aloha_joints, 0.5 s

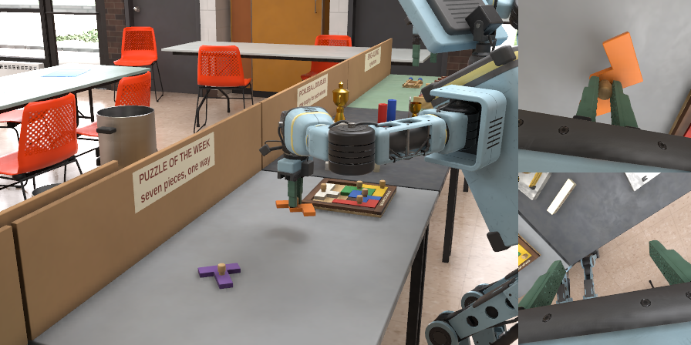R joints 7 138 38 89 133 -93 27, 489 -342 369, 0 0 -100, 0 -100 0, 110. L joints 122 84 -93 117 89 -88 45, 413 435 88, -1 1 -100, 20 -98 -1, 16. Torso joints 339. Base. Camera -573 1619 661, 65 -69 -31, -73 -68 -1
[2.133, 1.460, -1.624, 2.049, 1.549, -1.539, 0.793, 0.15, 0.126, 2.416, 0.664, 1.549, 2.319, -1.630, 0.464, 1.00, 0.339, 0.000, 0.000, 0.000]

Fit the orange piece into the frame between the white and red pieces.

[2.170, 1.172, -1.669, 2.091, 1.561, -1.515, 0.146, 0.00, 0.126, 2.416, 0.663, 1.550, 2.319, -1.630, 0.464, 1.00, 0.339, 0.000, 0.000, 0.000]
